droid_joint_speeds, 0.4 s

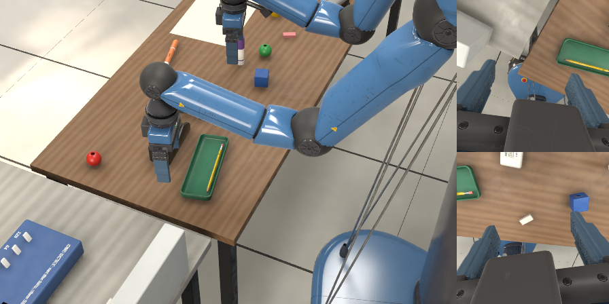R joints 9 13 101 0 -114 -9, 499 -280 213, 0 0 -100, 0 -100 0, 94. L joints -6 27 83 0 -110 6, 589 160 231, 0 0 -100, 0 -100 0, 94. Torso joints 771. Base. Camera 286 1200 1337, 11 -69 -71, -99 -14 -2

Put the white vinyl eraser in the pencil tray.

[-0.02, -0.13, 0.04, 0.00, 0.09, 0.53, 0.43, 0.00, 0.00, -0.01, 0.00, 0.00, 0.00, 0.00, 0.000, 0.000, 0.000, 0.000]
